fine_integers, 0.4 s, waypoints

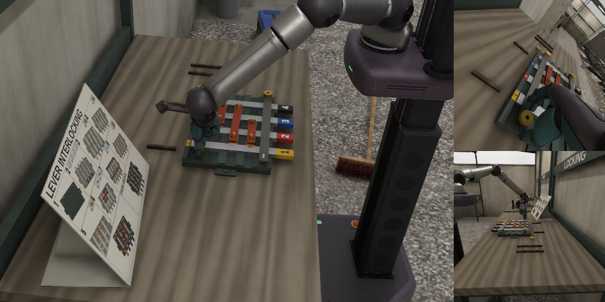R 563 207 62, 0 1 -100, -7 -100 -1, 37, tips 15 20 124, 24 73 125, 6 73 125, -10 40 66, -22 38 58. Base. Camera 513 1410 951, -2 -80 -60, -100 -2 5
56258,20720,6193,-31309,1174,-21,3746,1501,2049,12443,2400,7256,12546,639,7334,12493,-1024,4044,6600,-2170,3813,5834,0,0,0

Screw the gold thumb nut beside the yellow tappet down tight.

56152,20686,6295,-28185,-13949,-19,3824,1502,2027,12444,2399,7292,12514,633,7353,12474,-1028,4047,6631,-2119,3820,5786,55,-25,0
